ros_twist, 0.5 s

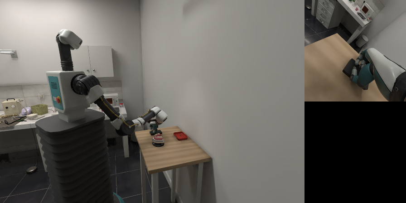R 480 -290 871, 5 9 -99, 45 89 11, 5, tips 18 32 106, 18 62 108, 6 43 74, -10 40 66, -21 40 60. Base. Camera -430 -959 1441, 78 58 -25, 59 -81 -2

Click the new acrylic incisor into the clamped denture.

twist: {linear: {x: -0.001, y: 0.000, z: 0.000}, angular: {x: 0.00, y: 0.00, z: 0.02}}
gripper: {position: 0.000}
thumb: {thumb_x: -0.002, thumb_y: 0.009, thumb_z: 0.000}
index: {index_x: 0.002, index_y: -0.018, index_z: 0.001}
middle: {middle_x: 0.000, middle_y: 0.000, middle_z: 0.000}
ring: {ring_x: 0.000, ring_y: 0.000, ring_z: 0.000}
little: {little_x: 0.000, little_y: 0.000, little_z: 0.000}
cmd_vel: {linear: {x: 0.000, y: 0.000}, angular: {z: 0.000}}
